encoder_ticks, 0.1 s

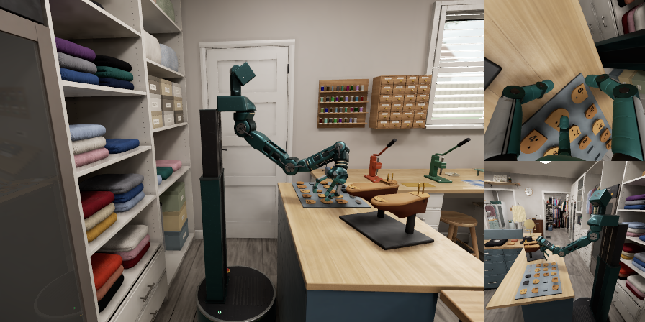R joints 23 48 73 -34 -111 -166, 472 -252 1004, -50 5 -87, -41 87 28, 78, tips 0 -29 153, 41 23 152, -58 33 153. Torso joints 686. Base. Camera 140 -1435 1433, -6 98 -21, 100 5 -2
2309,2594,2881,1658,784,161,78,0,-29,153,41,23,152,-58,33,153,686,0,0,2048

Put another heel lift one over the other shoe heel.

2261,2666,2680,1691,787,222,78,0,-29,153,40,23,152,-58,34,153,686,0,0,2048
